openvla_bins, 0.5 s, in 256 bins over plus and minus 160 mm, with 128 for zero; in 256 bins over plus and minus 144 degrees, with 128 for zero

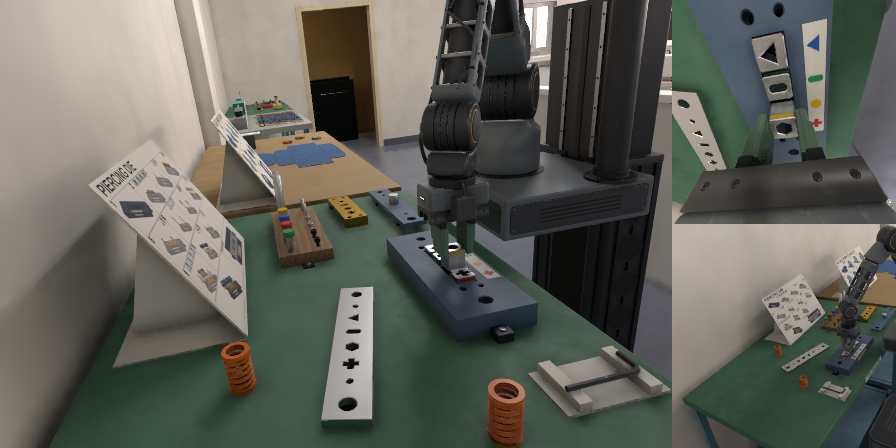R 188 34 694, 10 93 34, 98 -16 15, 30. Base. Camera 371, -11 -93 -34

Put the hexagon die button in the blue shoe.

129 139 132 128 128 128 0 128 128 128
